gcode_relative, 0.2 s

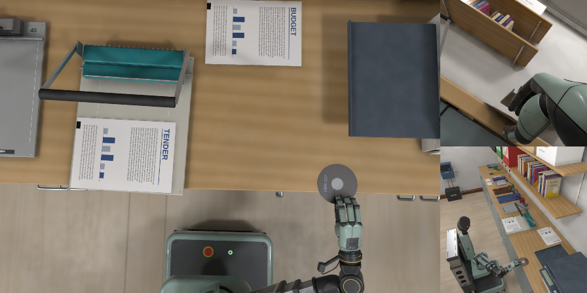R 452 -353 2, 90 9 -42, 42 4 91, 26, tips 15 26 124, 21 67 125, 4 67 125, -13 67 122. Camera 479 -10 1130, 11 1 -99, 3 -100 -1

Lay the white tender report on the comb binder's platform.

G91 G1 X1.4 Y0.9 Z-0.1 A0.0 B0.0 C0.0 S19.4
M100 (thumb) 0.2 2.7 0.0
M100 (index) 0.0 -3.5 0.0
M100 (middle) 0.0 -3.3 0.0
M100 (ring) 0.0 -3.5 0.0
